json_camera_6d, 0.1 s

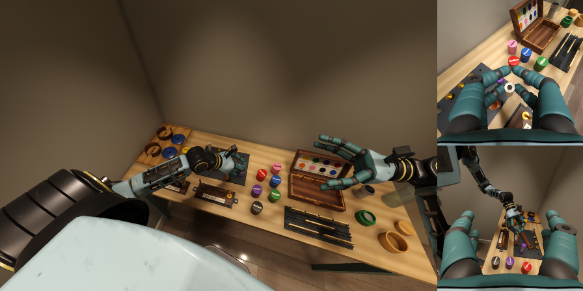R 284 44 399, -97 -9 23, 20 -84 50, 112, tips 19 -66 131, 19 66 131, -19 66 131, -19 -66 131. L 94 81 640, 74 16 66, 37 72 -58, 1, tips 19 11 129, 19 -6 129, -19 -15 131, -19 14 131. Base. Camera 748, 0 -63 -78
{"right": {"position": [0.284, 0.044, 0.399], "rotation": [-0.149, -0.528, -0.836, 0.201, -0.844, 0.498], "gripper": 0.112, "thumb": [0.019, -0.066, 0.131], "index": [0.019, 0.066, 0.131], "middle": [-0.019, 0.066, 0.131], "ring": [-0.019, -0.066, 0.131]}, "left": {"position": [0.094, 0.081, 0.640], "rotation": [0.568, -0.671, -0.476, 0.367, 0.724, -0.584], "gripper": 0.001, "thumb": [0.019, 0.011, 0.129], "index": [0.019, -0.006, 0.129], "middle": [-0.019, -0.015, 0.131], "ring": [-0.019, 0.014, 0.131]}, "base": [0.000, 0.000, 0.000]}

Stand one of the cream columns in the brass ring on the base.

{"right": {"position": [0.284, 0.044, 0.399], "rotation": [-0.150, -0.527, -0.836, 0.202, -0.844, 0.496], "gripper": 0.112, "thumb": [0.019, -0.066, 0.131], "index": [0.019, 0.066, 0.131], "middle": [-0.019, 0.066, 0.131], "ring": [-0.019, -0.066, 0.131]}, "left": {"position": [0.077, 0.119, 0.604], "rotation": [0.582, -0.643, -0.499, 0.306, 0.741, -0.598], "gripper": 0.001, "thumb": [0.019, 0.011, 0.129], "index": [0.019, -0.006, 0.128], "middle": [-0.019, -0.007, 0.128], "ring": [-0.019, 0.006, 0.128]}, "base": [0.000, 0.000, 0.000]}
